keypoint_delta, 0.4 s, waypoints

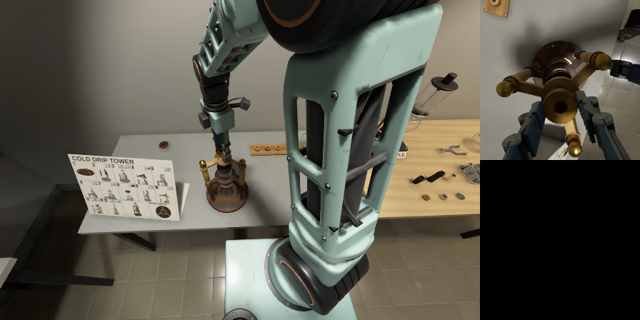R -62 503 406, 1 100 0, 52 0 -85, 45. Base. Camera 1575, 0 82 58, 100 0 0

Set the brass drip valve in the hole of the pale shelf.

R500526500506499491495500509 B500500500
